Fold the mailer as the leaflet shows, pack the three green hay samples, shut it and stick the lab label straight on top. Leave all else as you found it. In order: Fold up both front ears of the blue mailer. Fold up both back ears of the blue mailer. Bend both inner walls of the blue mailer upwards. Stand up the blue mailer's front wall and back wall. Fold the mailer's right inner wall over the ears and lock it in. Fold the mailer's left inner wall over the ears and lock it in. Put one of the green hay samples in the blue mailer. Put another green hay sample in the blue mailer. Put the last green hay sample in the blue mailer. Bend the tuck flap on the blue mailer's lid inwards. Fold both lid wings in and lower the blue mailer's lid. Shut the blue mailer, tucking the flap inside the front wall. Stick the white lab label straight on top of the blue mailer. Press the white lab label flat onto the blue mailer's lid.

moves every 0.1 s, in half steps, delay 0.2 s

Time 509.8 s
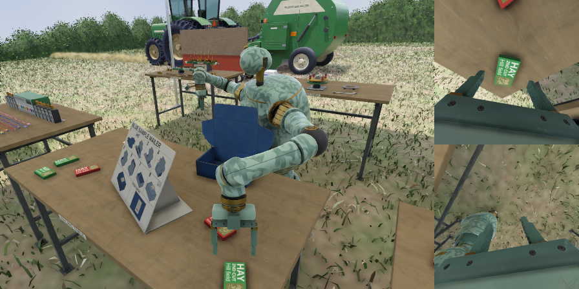C525 R469617645500600500472500596060e516591692 L506637370498595469600500494092e570581423

L500548471
L501540478500500500497
L500534480
L499520487500500502497
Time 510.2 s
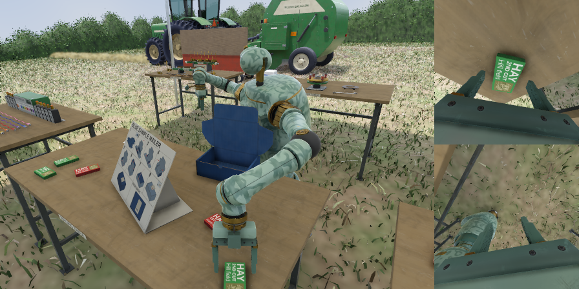C525 R469617645500600500472500596060e516591692 L506648363498595469600500494089e565583423

hold
L502498500500500500497
hold
L500498500498500500497
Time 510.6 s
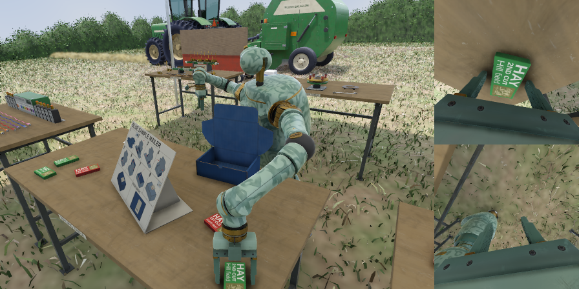C525 R469617645500600500472500596060e516591692 L506653361498595470600500494083e562585423

hold
L502498500500500500497
hold
L500500502500500500497
